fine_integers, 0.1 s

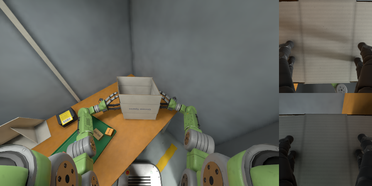R 584 -148 175, 45 89 1, 0 1 -100, 126, tips 18 -74 147, 18 74 146, -18 75 146, -18 -75 146. L 570 171 175, 45 -89 0, 0 0 100, 126, tips 19 74 147, 18 -73 147, -18 -76 146, -18 74 146. Base. Head 0 48. Camera 113 0 780, 67 0 -74, 0 -100 0
58395,-14812,17547,-15314,3667,-3667,12610,1829,-7373,14674,1842,7421,14640,-1842,7520,14589,-1842,-7547,14616,57020,17081,17499,15390,3648,3671,12610,1859,7441,14673,1842,-7312,14675,-1842,-7628,14553,-1842,7443,14625,0,0,0,-23,8370

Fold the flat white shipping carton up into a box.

58401,-14524,17460,-15400,3676,-3711,12610,1854,-7360,14703,1842,7345,14627,-1842,7347,14680,-1842,-6950,14815,57084,16907,17562,15396,3673,3716,12610,1854,7431,14678,1842,-7313,14718,-1842,-7080,14769,-1842,7344,14744,-7,-4,-1,-32,8363
